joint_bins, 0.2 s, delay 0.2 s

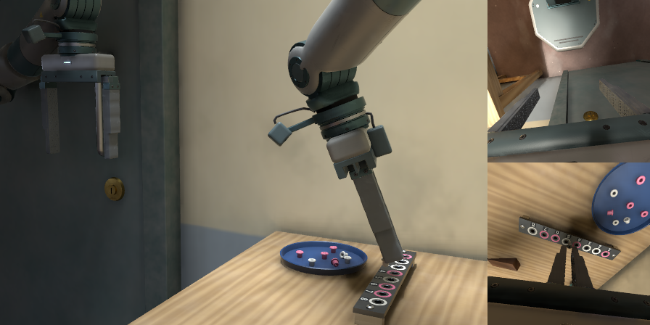R joints 12 86 -52 126 41 -75 131, 344 -577 58, 8 -37 -93, 98 21 0, 11. L joints 55 10 -77 127 -116 115 -73, 361 -25 155, 0 0 -100, 0 100 0, 128. Torso joints 833. Camera -318 -693 269, 88 44 -15, 45 -89 1

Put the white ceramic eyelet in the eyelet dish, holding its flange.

140 105 130 127 126 102 126 15 128 128 128 128 128 128 128 255 128
